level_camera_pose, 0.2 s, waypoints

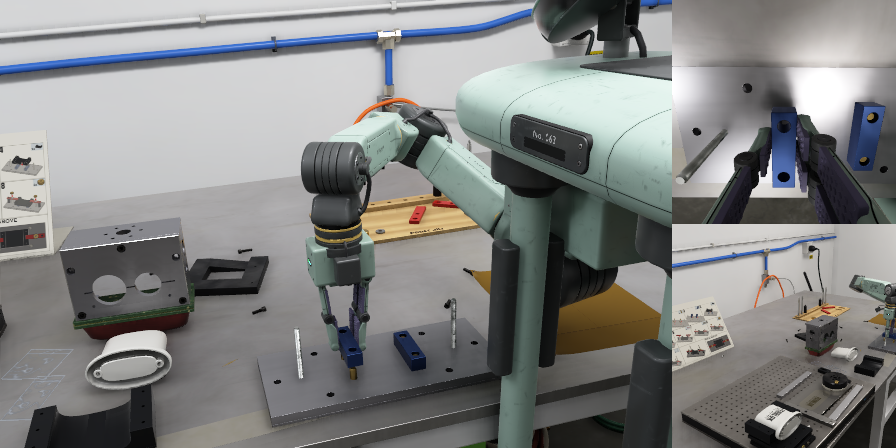R -14 449 754, 0 100 0, 97 0 25, 22. Base. Camera 516, -2 35 94, 100 6 0
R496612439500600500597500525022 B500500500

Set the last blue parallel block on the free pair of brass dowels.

R496614439500600500597500525012
